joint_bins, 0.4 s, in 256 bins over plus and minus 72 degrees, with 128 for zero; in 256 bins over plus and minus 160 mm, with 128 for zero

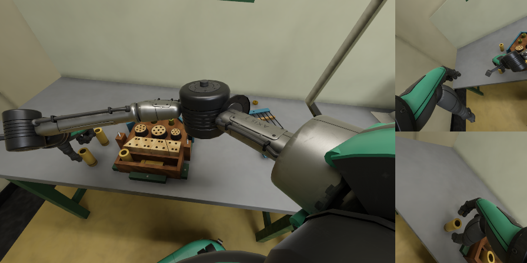R joints 82 -4 -89 73 39 -87 93, 531 131 88, 1 2 -100, 97 -24 1, 51, tips 15 14 125, 24 80 126, 6 80 125, -9 40 66, -21 39 60. L joints 108 85 -62 117 94 -91 24, 410 331 396, 0 0 -100, -99 16 0, 96, tips 15 12 123, 21 -106 124, 4 -106 125, -13 -107 122, -28 -104 102. Torso joints 272. Base. Head -28 43. Camera 114 -39 505, 58 -34 -74, -46 -88 4

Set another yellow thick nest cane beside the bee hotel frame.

138 128 133 131 136 120 125 137 128 128 128 128 128 128 128 128 128 128 128 128 128 128 128 128 128 128 128 128 128 128 255 128 128 128 128 128 128 128 128 128 128 128 128 128 128 128 129 128 128 128 128 128
